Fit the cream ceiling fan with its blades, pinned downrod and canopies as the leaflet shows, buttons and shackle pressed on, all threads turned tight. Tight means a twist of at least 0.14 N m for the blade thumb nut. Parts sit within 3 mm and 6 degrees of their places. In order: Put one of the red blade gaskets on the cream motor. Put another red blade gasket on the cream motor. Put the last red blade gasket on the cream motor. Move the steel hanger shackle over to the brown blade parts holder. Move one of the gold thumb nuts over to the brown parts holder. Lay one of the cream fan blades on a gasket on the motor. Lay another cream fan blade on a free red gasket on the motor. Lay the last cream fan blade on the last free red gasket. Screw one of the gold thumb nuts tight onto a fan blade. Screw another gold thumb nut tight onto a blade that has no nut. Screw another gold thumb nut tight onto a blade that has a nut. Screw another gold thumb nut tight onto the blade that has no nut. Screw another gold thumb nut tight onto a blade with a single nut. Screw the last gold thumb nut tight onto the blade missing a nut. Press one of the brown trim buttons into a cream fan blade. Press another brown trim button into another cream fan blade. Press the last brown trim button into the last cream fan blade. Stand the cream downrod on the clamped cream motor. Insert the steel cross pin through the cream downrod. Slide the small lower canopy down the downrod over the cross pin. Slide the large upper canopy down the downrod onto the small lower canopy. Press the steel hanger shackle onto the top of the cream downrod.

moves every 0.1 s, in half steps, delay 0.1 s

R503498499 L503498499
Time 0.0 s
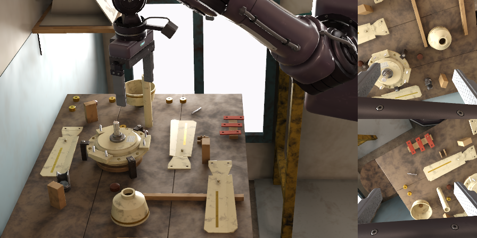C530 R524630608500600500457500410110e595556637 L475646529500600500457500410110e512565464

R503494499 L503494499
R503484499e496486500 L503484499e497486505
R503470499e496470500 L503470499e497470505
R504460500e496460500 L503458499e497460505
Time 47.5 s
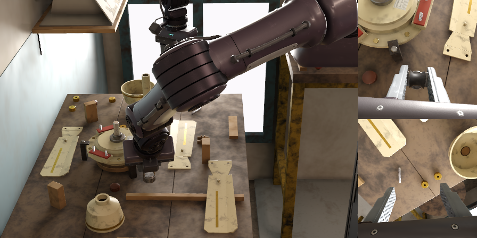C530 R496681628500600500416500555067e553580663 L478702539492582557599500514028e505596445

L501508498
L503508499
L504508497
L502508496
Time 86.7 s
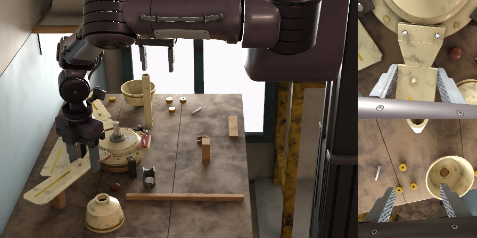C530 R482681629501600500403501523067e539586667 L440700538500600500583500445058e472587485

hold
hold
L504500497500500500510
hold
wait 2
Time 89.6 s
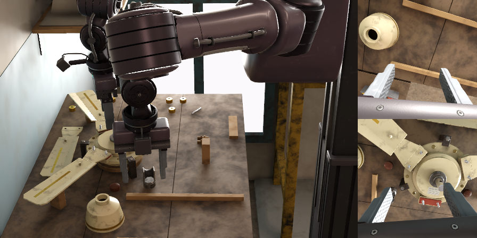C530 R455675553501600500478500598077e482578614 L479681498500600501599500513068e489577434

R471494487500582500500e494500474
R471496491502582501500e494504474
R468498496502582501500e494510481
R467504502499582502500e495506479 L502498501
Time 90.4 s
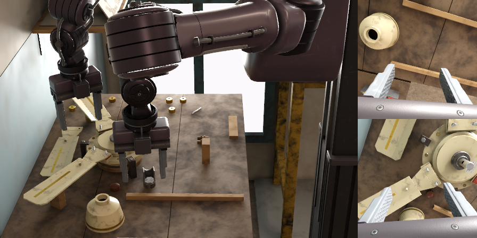C530 R437677550501600500591499542077e479581605 L479681498500600501599500512068e489577434

R446558562501550503500
R451562565499536502500
R457562563500524500500
R466556550500514500500
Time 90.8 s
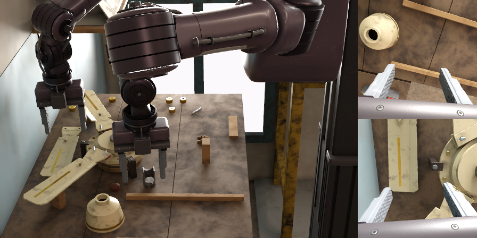C530 R425690562501600500600499503077e479591605 L479681498500600501599500512068e489577434

R479546534499510502500
R490532519501506503500
R497518510
R501506503
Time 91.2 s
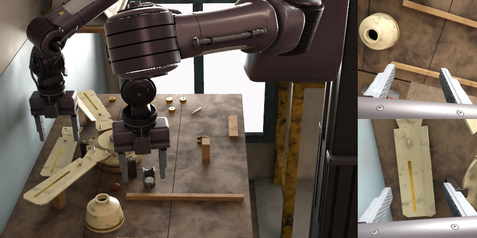C530 R419701570501600500600499494077e479599601 L479681498500600501599500512068e489577434

R504502502
hold
hold
hold
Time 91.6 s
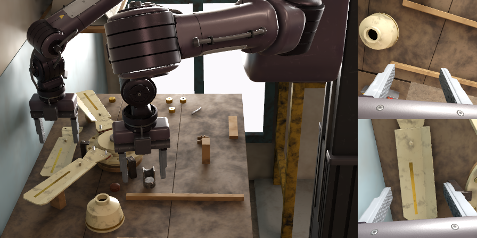C530 R419702571500600500600500495077e479600601 L479681498500600501599500512068e489577434

hold
R505498503
R506498506 L503498504
hold
hold
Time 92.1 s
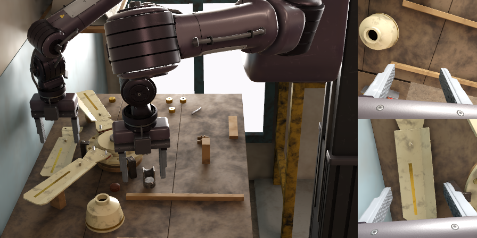C530 R419702571500600500600500494077e479600601 L479681499500600501599500512068e489577434

hold
R502514501
R500528500
R502534501
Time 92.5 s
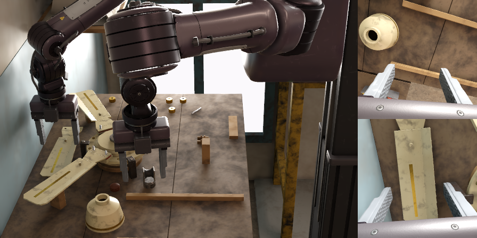C530 R419703571500600500600500494077e479600601 L479681499500600501599500512068e489577434

R503534499
R504532500
R505526503
R503514504
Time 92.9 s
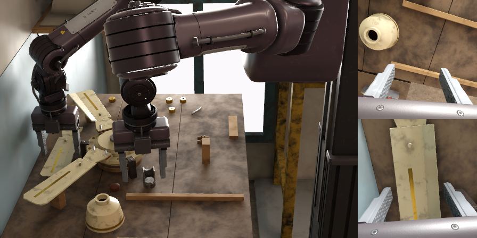C530 R418712571500600500600500494077e480606595 L479681499500600501599500512068e489577434

R504504500
hold
hold
R506500501500500500475
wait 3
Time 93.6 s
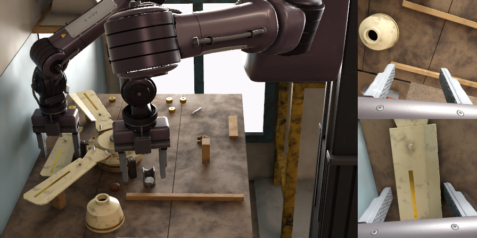C530 R418713571500600500600500495077e481608594 L479681499500600501599500512068e489577434

hold
hold
hold
hold
R508494493
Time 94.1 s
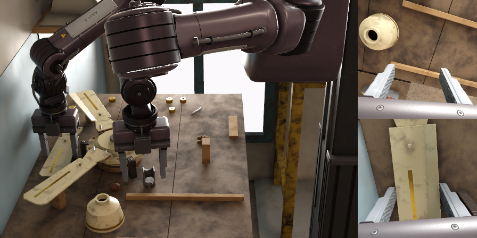C530 R418713571500600500600500495065e480608594 L479681499500600501599500512068e489577434

R509486484
R506470476
R507456470
R509444475
